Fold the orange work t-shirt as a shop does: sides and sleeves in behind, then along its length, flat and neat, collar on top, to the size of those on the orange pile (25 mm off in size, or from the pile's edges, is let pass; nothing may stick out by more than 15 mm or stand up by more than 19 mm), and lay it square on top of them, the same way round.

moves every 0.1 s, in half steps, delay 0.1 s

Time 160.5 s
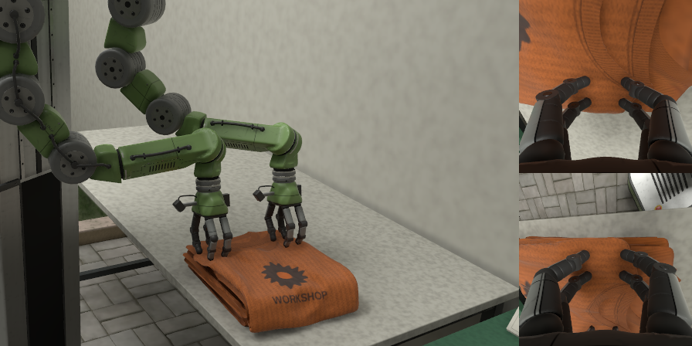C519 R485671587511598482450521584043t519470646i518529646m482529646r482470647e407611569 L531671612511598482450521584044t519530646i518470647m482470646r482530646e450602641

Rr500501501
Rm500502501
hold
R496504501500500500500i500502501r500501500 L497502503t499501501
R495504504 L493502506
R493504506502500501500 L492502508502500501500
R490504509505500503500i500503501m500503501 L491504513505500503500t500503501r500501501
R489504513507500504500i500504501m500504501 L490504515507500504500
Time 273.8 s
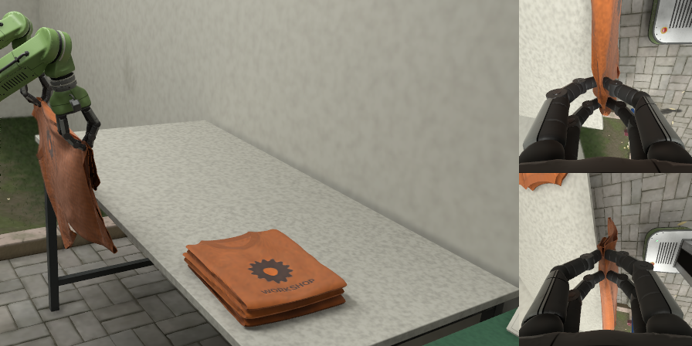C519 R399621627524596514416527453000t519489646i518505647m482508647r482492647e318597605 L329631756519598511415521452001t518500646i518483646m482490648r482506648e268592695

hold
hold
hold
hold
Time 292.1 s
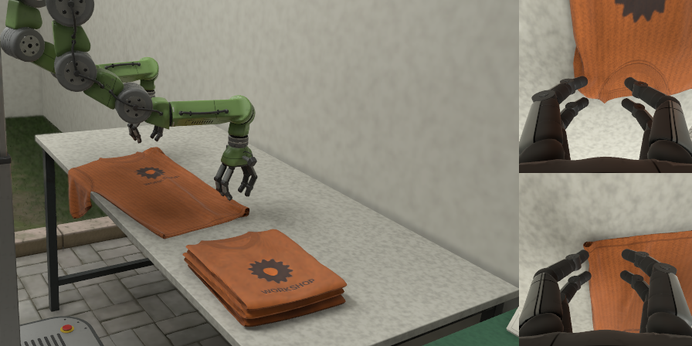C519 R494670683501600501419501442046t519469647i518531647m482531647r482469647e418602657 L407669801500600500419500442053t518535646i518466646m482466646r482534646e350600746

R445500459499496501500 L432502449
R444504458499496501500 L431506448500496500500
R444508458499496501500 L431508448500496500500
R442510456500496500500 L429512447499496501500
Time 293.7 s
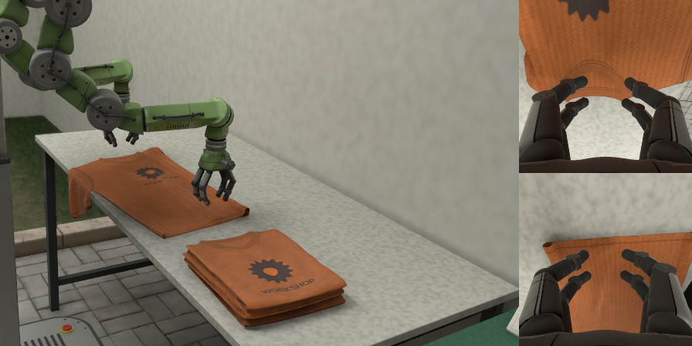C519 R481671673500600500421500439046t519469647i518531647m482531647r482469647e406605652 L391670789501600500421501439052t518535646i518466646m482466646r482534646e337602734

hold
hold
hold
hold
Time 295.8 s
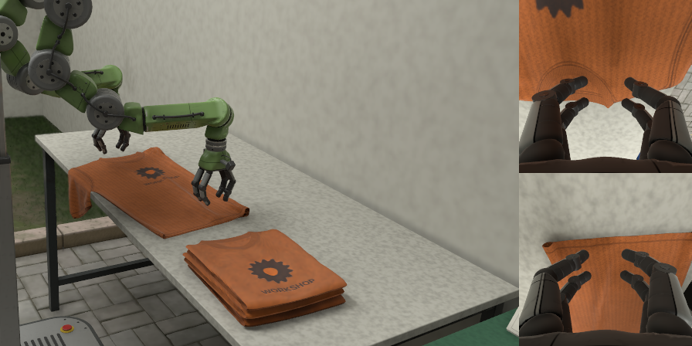C519 R481671673500600500421500439046t519469647i518531647m482531647r482469647e406605652 L383675783501600500422500437052t518535646i518466646m482466646r482534646e330604727

hold
L499498499
hold
hold
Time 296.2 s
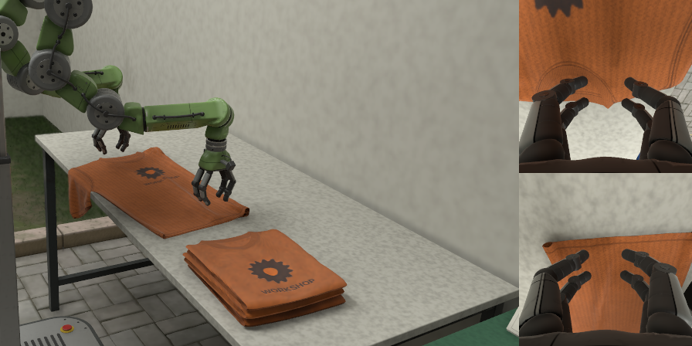C519 R481671673500600500421500439046t519469647i518531647m482531647r482469647e406605652 L383675783501600500422500437052t518535646i518466646m482466646r482534646e330604727

R500498500 L499500499
R500498503 L499500501 B499499500
R502500507 L500500506 B497498500
R502500510 L502498510 B496497500
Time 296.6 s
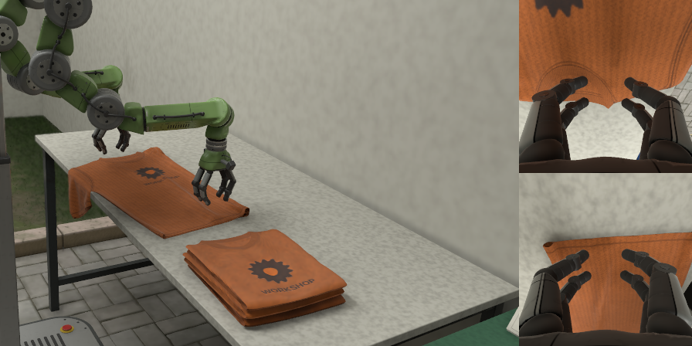C519 R481671673500600500421500439046t519469647i518531647m482531647r482469647e406605652 L383675783501600499422500437052t518535646i518466646m482466646r482534646e330605727

R502498510 L502498510 B495496499
R505498513 L503498514 B494495499
R506498517 L505500515 B492494499
R508498521 L506498520 B491494499
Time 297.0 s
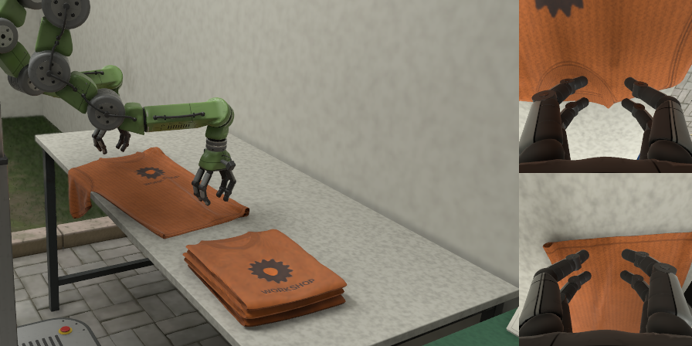C519 R481671673500600500421500439046t519469647i518531647m482531647r482469647e407605650 L383675783501600499422500437052t518535646i518466646m482466646r482534646e332605726

R506498522 L506498522 B491493499
R506498525 L506498522 B490492499
R509500528 L506498525 B489491499
R511500529 L509498528 B488491499
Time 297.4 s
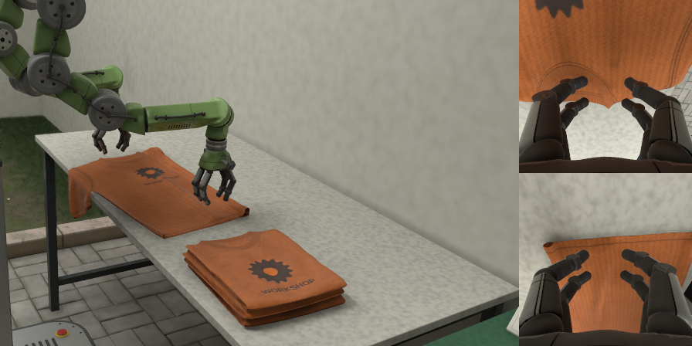C519 R481671673500600500420500439046t519469647i518531647m482531647r482469647e408604647 L383675783501600499422500438052t518535646i518466646m482466646r482534646e333605725

R511498529500498500500 L509498528 B488491499
R510498531 L508500529500498500500 B487490499
R511498532 L508500532 B487490499
R511498535 L510498531 B486490499
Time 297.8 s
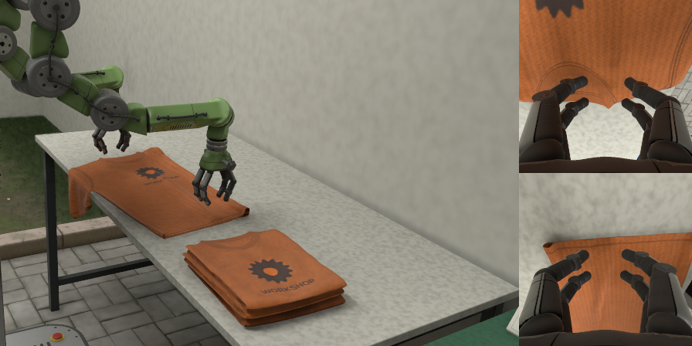C519 R481671673500600499421500439046t519469647i518531647m482531647r482469647e410603644 L383676783501600499422500437052t518535646i518466646m482466646r482534646e335605724

R510500534 L510498531 B486490498
R511498532 L508498532 B486489498
R510498531 L508498532 B487489499
R511498532 L510498531 B487490499
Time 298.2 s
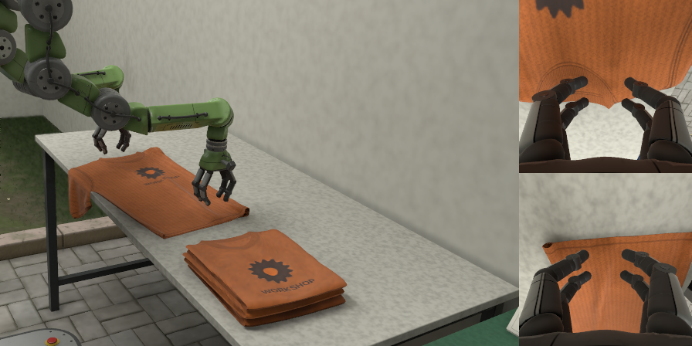C519 R481671673500600499421500439046t519469647i518531647m482531647r482469647e411602641 L383675783501600499422500438052t518535646i518466646m482466646r482534646e336605723

R511500532 L511498529 B487490499
R511498532501498499500 L510498528501498499500 B487491499
R508498529 L507498528 B488491499
R508496527 L507498525 B489492499
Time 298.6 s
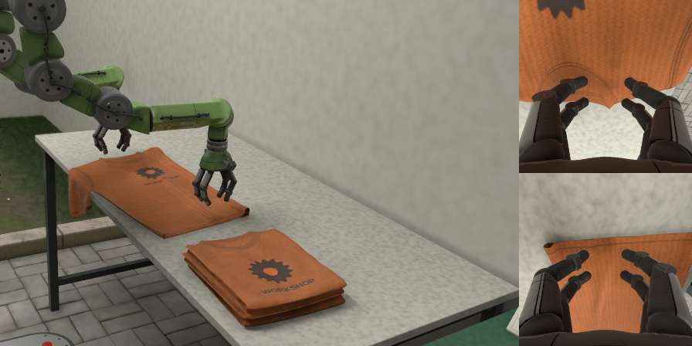C519 R481671673500600500421500439046t519469647i518531647m482531647r482469647e413600638 L383675783501600499422500437052t518535646i518466646m482466646r482534646e337604722

R508498524 L507498522 B490492499
R509498522 L508498521 B491493499
R507500520 L507500520 B491493499
R505498518 L504500517 B492494499
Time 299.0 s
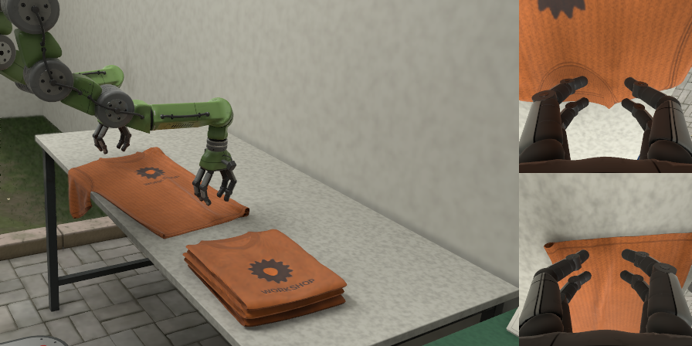C519 R482671673500600500421500439046t519469647i518531647m482531647r482469647e414598636 L384675783501600499422500437052t518535646i518466646m482466646r482534646e338603721

R503498514 L502498513 B494495499
R503496511 L502496510 B495496499
R500500508 L502500507 B496497500
L502500507
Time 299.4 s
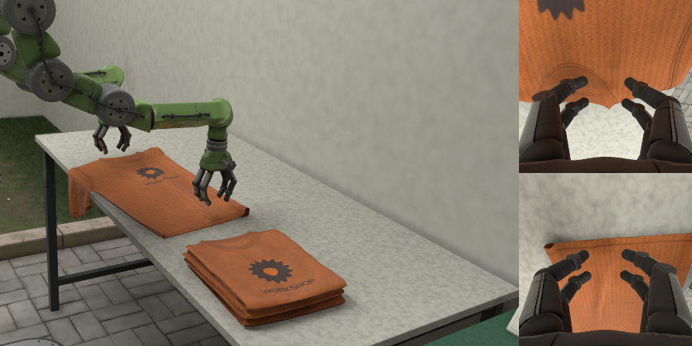C519 R481671673500600500421500439046t519469647i518531647m482531647r482469647e414597635 L384675783501600499422500438052t518535646i518466646m482466646r482534646e339603721

R500498503 B499499500
hold
hold
hold
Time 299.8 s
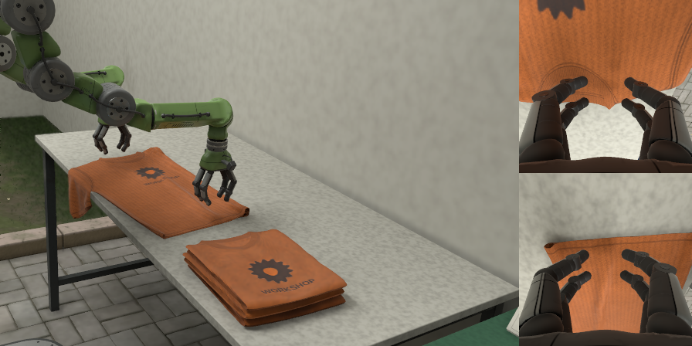C519 R482671673501600500421500439046t519469647i518531647m482531647r482469647e415597635 L384675783501600499422500438052t518535646i518466646m482466646r482534646e339602721

R494498495e500488500 L496498496e500488500
R488500492 L491500492
R481504485 L485502487
R472510480500498500500 L479504481
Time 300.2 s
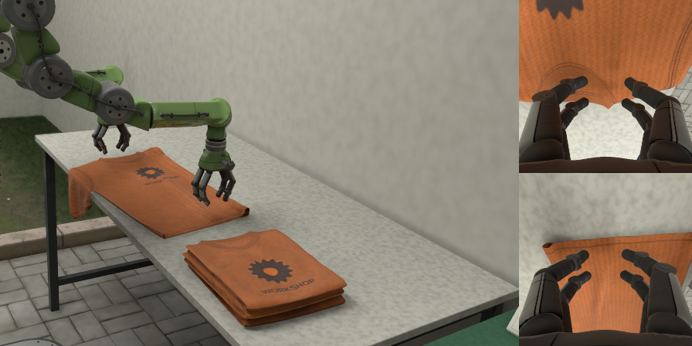C519 R479671672501600500421500439046t519469647i518531647m482531647r482469647e413596634 L382676782501600499422500438052t518535646i518466646m482466646r482534646e338601719

R466510475 L476502481
R459516471500498500500 L471508476501498501500
R457522469500496500500 L469512475
R457526469 L469512475
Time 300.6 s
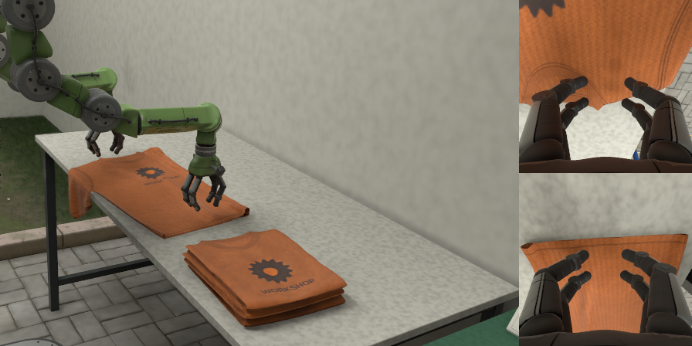C519 R472675666501600500422501438046t519469647i518531647m482531647r482469647e404601629 L377677777501600500422501437052t518535646i518466646m482466646r482534646e333603714

R463526472501498501500 L473512479
R469524477 L478510483
R479516484499498501500 L484508488499498501500
R485510489 L488504492
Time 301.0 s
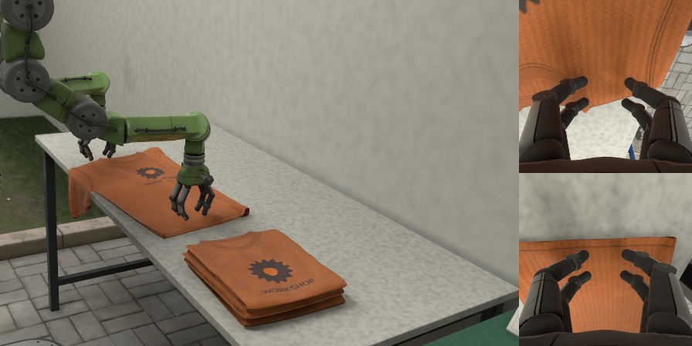C519 R465680662500600500423500437046t519469647i518531647m482531647r482469647e398605625 L372680774501600500423500437052t518535646i518466646m482466646r482534646e330604710

L494502495
hold
hold
R499502499 L499502499
R497506497 L497506497
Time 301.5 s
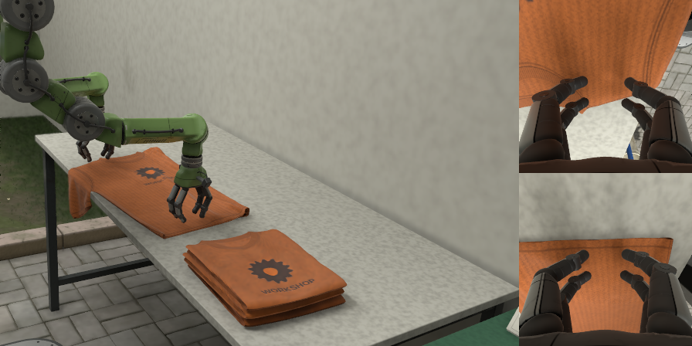C519 R465680661500600500423500436046t519469647i518531647m482531647r482469647e398605625 L372680773500600500423500436052t518535646i518466646m482466646r482534646e330604710

R497510497 L497510497
R497514497 L497514497
R497516497 L497516497
R499514499 L497516497
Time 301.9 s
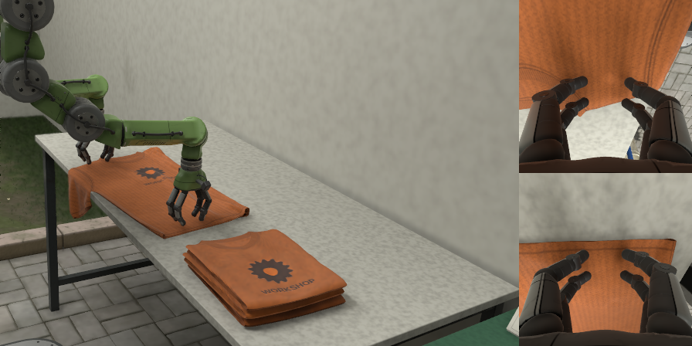C519 R464683661500600500423500436046t519469647i518531647m482531647r482469647e398606625 L371683773500600499423500436052t518535646i518466646m482466646r482534646e330605710

R499514499 L496514496
R497512497 L496512496
R497510497 L497510497
R499506499 L499506499
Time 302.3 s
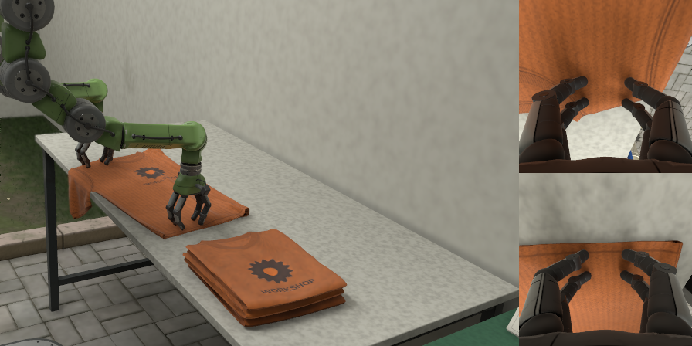C519 R464686661500600500423500436046t519469647i518531647m482531647r482469647e398606625 L371686773500600499423500436052t518535646i518466646m482466646r482534646e330606710

R499504499 L499504499
R496504499
L499502499
hold
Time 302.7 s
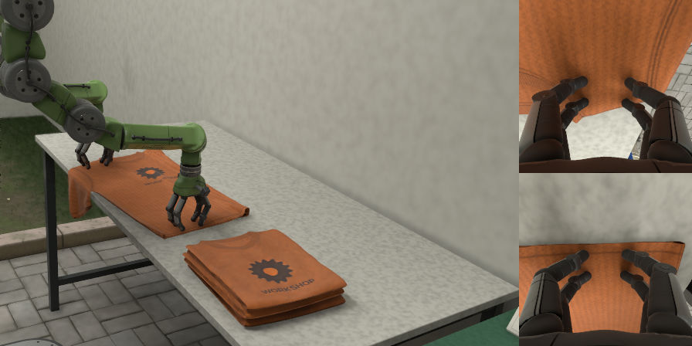C519 R464687661500600500423500436046t519469647i518531647m482531647r482469647e398606625 L371687773500600500423500436052t518535646i518466646m482466646r482534646e330606710

R499502499
Lm500500501r500500501
hold
Li500499501
Rt499500500
Rt499503500i500497500m500497500r500503500 Lt500498500i500502500m500503500r500497500
R500502500t500505500i500495500m500495500r500505500 Lt500496501i500505500m500505500r500495500
R501502501t500505500 L501504501i500506500m500505500r500495500
